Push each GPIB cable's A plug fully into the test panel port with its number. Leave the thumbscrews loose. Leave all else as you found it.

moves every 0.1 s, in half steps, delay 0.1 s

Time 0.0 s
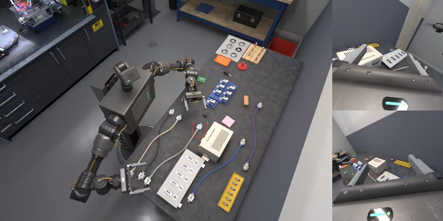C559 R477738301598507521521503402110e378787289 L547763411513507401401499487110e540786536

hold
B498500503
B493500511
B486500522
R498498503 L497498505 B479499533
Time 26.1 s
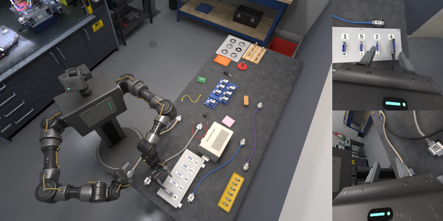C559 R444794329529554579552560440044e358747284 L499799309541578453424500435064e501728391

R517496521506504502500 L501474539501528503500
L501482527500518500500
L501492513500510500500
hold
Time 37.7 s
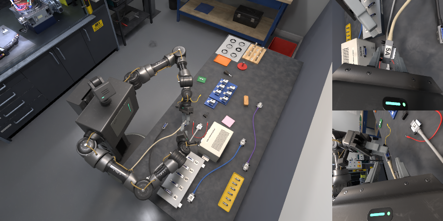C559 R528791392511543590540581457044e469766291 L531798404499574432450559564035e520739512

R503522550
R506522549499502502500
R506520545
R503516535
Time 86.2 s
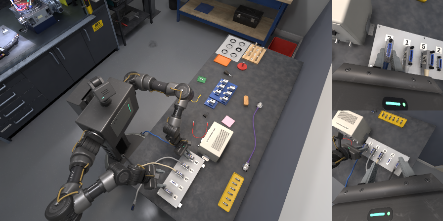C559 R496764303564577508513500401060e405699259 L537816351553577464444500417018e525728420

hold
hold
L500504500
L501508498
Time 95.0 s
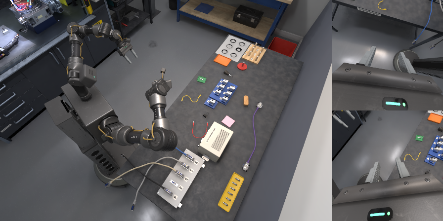C559 R490732445497570572599492512044e498694332 L429764526555576466447500415064e328717552

B490499547
R499500497 B492499540
R502500497 B493499532
R504500498 L506500499 B495499524
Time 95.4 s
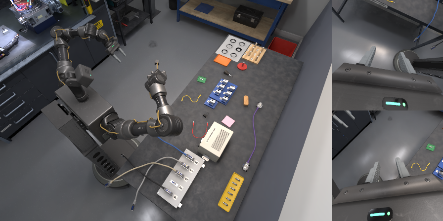C559 R479732459486570570596492527044e504694348 L408764531559576474460500408064e304717541

B497499516
R502500497
hold
hold
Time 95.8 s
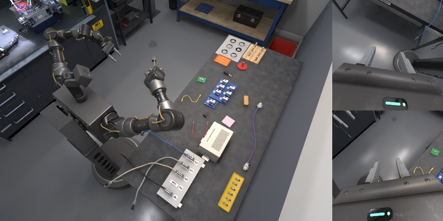C559 R476732463482570570595492532044e505694354 L400764532561576477465500406064e296716536

R500500500
hold
hold
hold
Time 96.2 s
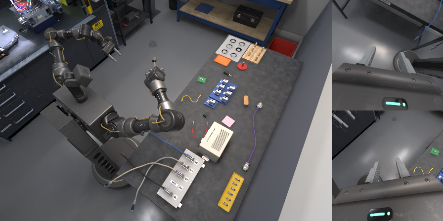C559 R476732463482570570595492532044e505694354 L401764531560576477465500406064e296716537

hold
B500500500
B502500500
B507500499
B513500498
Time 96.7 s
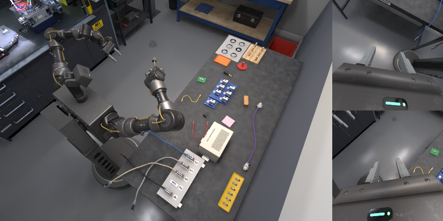C559 R476732463483570570595492531044e505694354 L401763532560576477464500407064e296716537

B520500497
B527500497
B533500496
B539500495
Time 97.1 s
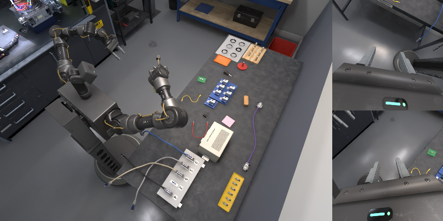C559 R483732469484569570595492530044e509694358 L409763538560576476463500407064e303716544

B544500493
B550500491
B554500490
B559500488
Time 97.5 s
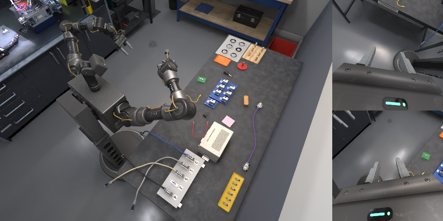C559 R496732481485569570596492528044e520694369 L424763552560576475461500408064e317716559

B562499487
B566499486
B569499487
B572499487
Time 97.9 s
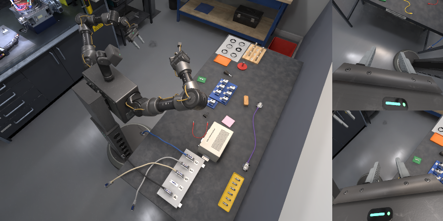C559 R516732497488570571597492524044e535694384 L447763571558576473458500409064e340716581

B574499486
B575499486
B576499486
B576499485
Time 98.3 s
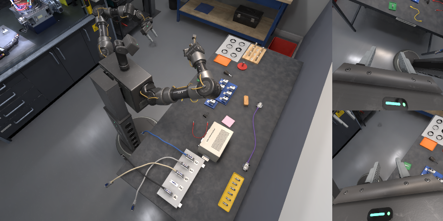C559 R540732515491570571598492520044e554694401 L474764592557576470454500411064e367716606

B575499486
B574499485
B573499486
B571499486
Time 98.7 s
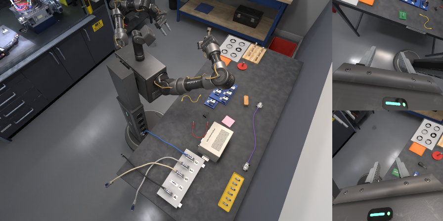C559 R565732532494570572598492516044e574694417 L502764611556576468450500413064e396716630

B568499487
B566499487
B561499489
B558500490
